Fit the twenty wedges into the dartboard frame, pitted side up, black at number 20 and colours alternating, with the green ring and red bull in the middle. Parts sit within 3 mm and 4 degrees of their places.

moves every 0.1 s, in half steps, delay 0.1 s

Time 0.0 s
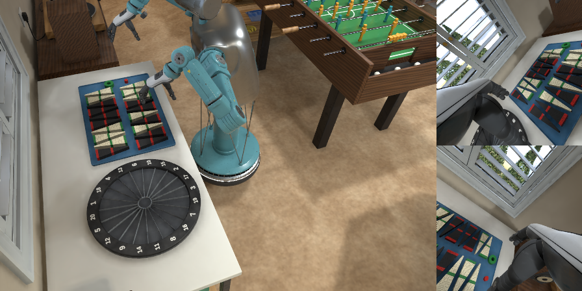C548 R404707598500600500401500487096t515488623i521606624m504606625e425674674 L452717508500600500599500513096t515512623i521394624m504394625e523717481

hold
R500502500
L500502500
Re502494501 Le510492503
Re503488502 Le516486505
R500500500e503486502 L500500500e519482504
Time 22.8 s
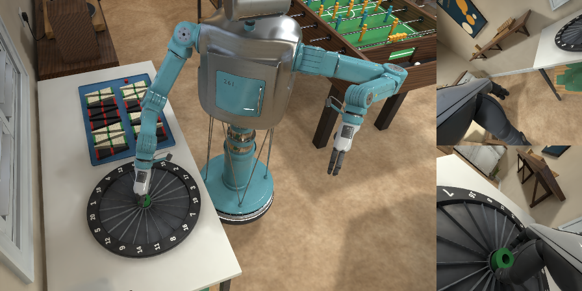C548 R442773428488599502486500401027t515518624i515575626m506545563e444733523 L609717436500600500532500595096t515512623i521394624m504394625e669686507

R507504500
R504502501500500497500
R500504500500500490500
R494506501499500484500
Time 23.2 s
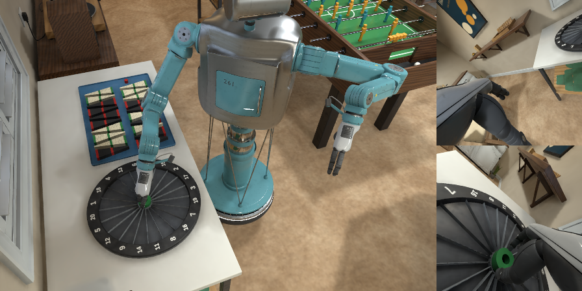C548 R443774428487599502486500401027t515518625i515575626m506545563e445734523 L609717436500600500532500595096t515512623i521394624m504394625e669686507

R492506501497500483500
R494506501498500486500
R497506500497500490500
R497504500
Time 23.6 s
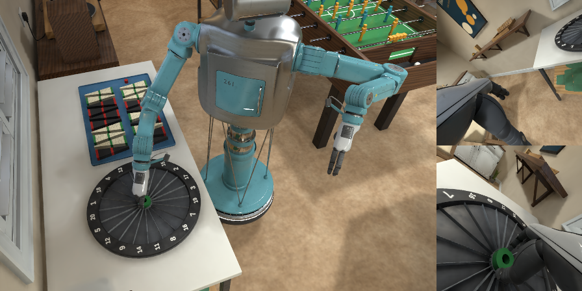C548 R443775428498600501486500401027t515518625i515575626m506545563e444734524 L609717436500600500532500595096t515512623i521394624m504394625e669686507

hold
hold
hold
hold
R500502500t500507499i501493499
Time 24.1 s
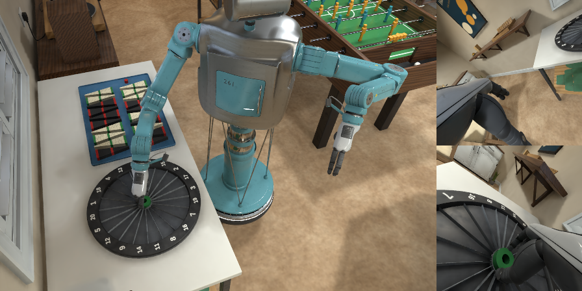C548 R442776428500600500486500401027t515518625i515575626m506545563e443734524 L609717436500600500532500595096t515512623i521394624m504394625e669686507

R500504500501500498500t500502500i500498500
Rt500499500i500501500
Rt500499500i500502500
Rt500498500i500502500
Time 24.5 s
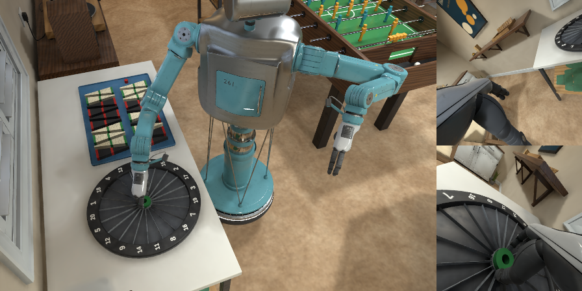C548 R442776428500600500486500401029t514517625i515576626m506545563e443734524 L609717436500600500532500595096t515512623i521394624m504394625e669686507

R500498500t500498500i500503500
R500486500t500498500
R499468504t500499500m500500502
R490448530t501500500m500499506
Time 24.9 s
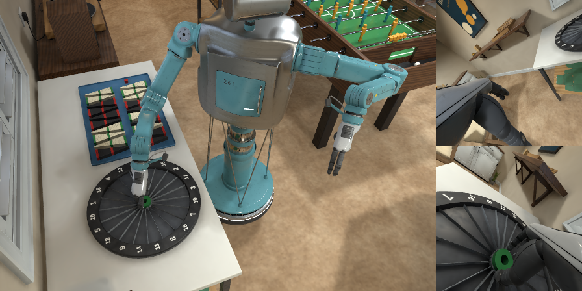C548 R442774428500600500486500401032t514515625i515579626m506545563e443734524 L609717436500600500532500595096t515512623i521394624m504394625e669686507

R481438563500502500500t501501500i500499500m500500506
R471448600500504500500m500500506
R463462624m500500505
R462472636503504500500m500499504
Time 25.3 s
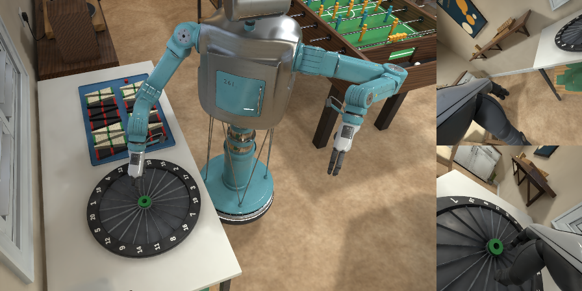C548 R438763443500600499484499401031t515515625i515578626m506544570e437733534 L609717435500600500532500595096t515512623i521394624m504394625e669686507

R461474638503504500500e462480633
R460476639501504498500e470468639
R460476639501504498500m500500501e479454643
R460480639503504500500e495448645
